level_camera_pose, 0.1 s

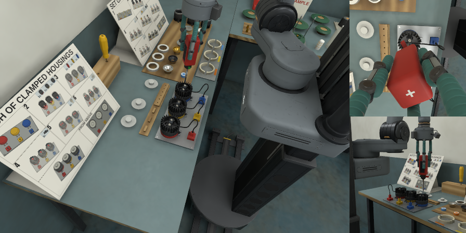R 104 484 693, -1 100 0, 88 1 48, 47. Base. Camera 1521, 8 78 62, 99 -10 0
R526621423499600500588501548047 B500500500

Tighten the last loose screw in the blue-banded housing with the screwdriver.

R526621423499600500587501548034
